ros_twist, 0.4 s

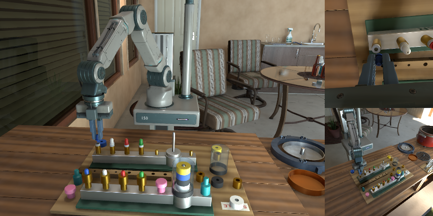R 595 -169 927, 1 0 -100, -4 100 0, 11. Base. Camera 1330 115 1308, -94 -7 -34, -8 100 0

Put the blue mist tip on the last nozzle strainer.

twist: {linear: {x: -0.014, y: -0.009, z: -0.006}, angular: {x: 0.00, y: 0.00, z: 0.00}}
gripper: {position: 0.009}
cmd_vel: {linear: {x: 0.000, y: 0.000}, angular: {z: 0.000}}
